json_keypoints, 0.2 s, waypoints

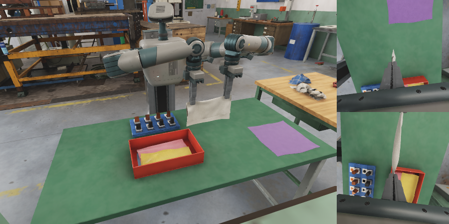R 571 4 231, 0 0 -100, 100 -1 0, 2. L 569 191 233, 0 0 -100, 100 -2 0, 2. Base. Camera 1317 -321 653, -83 23 -51, 28 96 -3
{"right": {"points": [571.6, 3.0, 350.8, 560.1, 3.6, 230.8, 582.4, 3.5, 230.8]}, "left": {"points": [569.8, 191.6, 352.5, 580.5, 191.3, 232.5, 558.1, 191.6, 232.6]}, "base": [0.0, 0.0, 0.000]}

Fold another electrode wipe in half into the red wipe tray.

{"right": {"points": [595.4, -50.5, 351.8, 585.3, -50.2, 231.8, 606.6, -50.5, 231.9]}, "left": {"points": [593.4, 137.0, 353.4, 604.8, 136.4, 233.5, 582.5, 136.8, 233.4]}, "base": [0.0, 0.1, 0.000]}
